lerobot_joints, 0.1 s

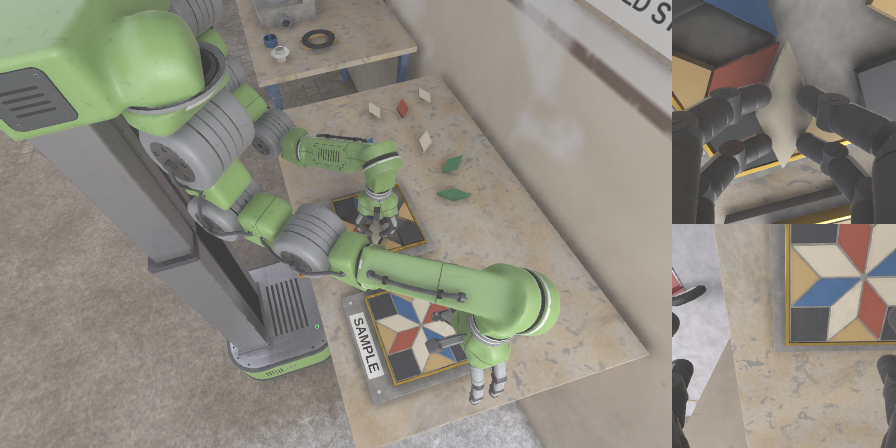R joints 45 -6 83 35 121 147 -14, 401 -517 191, 0 0 -100, 0 100 0, 126, tips 18 -74 147, 18 74 147, -18 74 147, -18 -74 147. L joints -49 4 35 68 127 139 -28, 376 -143 66, 0 1 -100, 92 -40 -1, 15, tips 18 15 146, 18 -16 146, -18 -16 146, -18 17 147. Torso joints 796. Base. Camera 176 -620 867, 11 54 -83, 96 -29 -6
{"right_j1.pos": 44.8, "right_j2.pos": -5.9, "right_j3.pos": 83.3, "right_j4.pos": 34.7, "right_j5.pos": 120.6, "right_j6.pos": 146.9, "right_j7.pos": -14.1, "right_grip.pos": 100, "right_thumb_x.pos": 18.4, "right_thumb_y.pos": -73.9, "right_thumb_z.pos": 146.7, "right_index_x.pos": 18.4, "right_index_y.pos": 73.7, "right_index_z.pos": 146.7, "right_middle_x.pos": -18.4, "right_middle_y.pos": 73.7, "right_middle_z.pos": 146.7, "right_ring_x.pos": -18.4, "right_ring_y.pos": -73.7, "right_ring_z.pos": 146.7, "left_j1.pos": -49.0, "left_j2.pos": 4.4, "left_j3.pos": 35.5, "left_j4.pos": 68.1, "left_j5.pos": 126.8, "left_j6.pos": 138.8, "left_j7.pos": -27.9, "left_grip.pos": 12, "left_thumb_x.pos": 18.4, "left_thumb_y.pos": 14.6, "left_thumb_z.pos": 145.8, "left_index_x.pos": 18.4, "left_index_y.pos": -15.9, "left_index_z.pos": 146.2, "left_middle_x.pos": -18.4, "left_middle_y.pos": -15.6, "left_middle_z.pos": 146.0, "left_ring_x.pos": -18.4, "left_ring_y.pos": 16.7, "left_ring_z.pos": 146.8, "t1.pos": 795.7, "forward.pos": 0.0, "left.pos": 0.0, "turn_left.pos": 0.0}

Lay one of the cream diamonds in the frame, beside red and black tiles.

{"right_j1.pos": 44.8, "right_j2.pos": -5.9, "right_j3.pos": 83.3, "right_j4.pos": 34.7, "right_j5.pos": 120.6, "right_j6.pos": 147.0, "right_j7.pos": -14.1, "right_grip.pos": 100, "right_thumb_x.pos": 18.4, "right_thumb_y.pos": -73.8, "right_thumb_z.pos": 146.7, "right_index_x.pos": 18.4, "right_index_y.pos": 73.6, "right_index_z.pos": 146.7, "right_middle_x.pos": -18.4, "right_middle_y.pos": 73.6, "right_middle_z.pos": 146.7, "right_ring_x.pos": -18.4, "right_ring_y.pos": -73.6, "right_ring_z.pos": 146.7, "left_j1.pos": -49.9, "left_j2.pos": 5.5, "left_j3.pos": 33.6, "left_j4.pos": 68.0, "left_j5.pos": 128.3, "left_j6.pos": 137.0, "left_j7.pos": -25.1, "left_grip.pos": 0, "left_thumb_x.pos": 18.4, "left_thumb_y.pos": 9.1, "left_thumb_z.pos": 143.8, "left_index_x.pos": 18.4, "left_index_y.pos": -5.6, "left_index_z.pos": 142.5, "left_middle_x.pos": -18.4, "left_middle_y.pos": -5.4, "left_middle_z.pos": 142.2, "left_ring_x.pos": -18.4, "left_ring_y.pos": 4.7, "left_ring_z.pos": 142.6, "t1.pos": 795.7, "forward.pos": 0.2, "left.pos": 0.0, "turn_left.pos": 0.0}
